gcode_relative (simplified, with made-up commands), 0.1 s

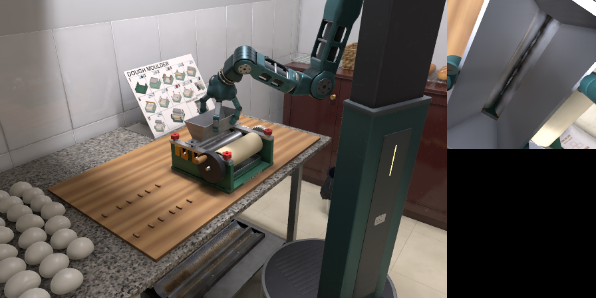R 234 358 181, 13 6 -99, -91 -38 -14, 95, tips 0 -73 151, 42 24 152, -41 24 152. Base. Camera -781 876 644, 79 -42 -44, -47 -88 -1

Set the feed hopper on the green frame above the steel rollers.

G91 G1 X-0.1 Y-0.2 Z-2.1 A0.0 B0.0 C0.0 S80.3
